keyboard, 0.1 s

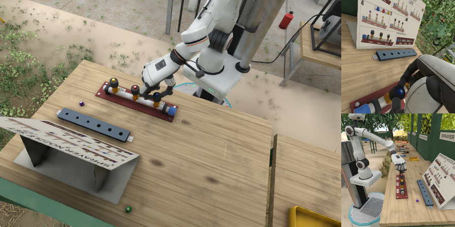R 4 680 527, 0 100 -1, -96 0 -29, 14, tips 24 41 154, 25 90 156, 9 63 89, -14 60 80, -31 59 72. Camera 767, 8 83 55, 100 -9 0

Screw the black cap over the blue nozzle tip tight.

> d1 f1 w1 e10 x14
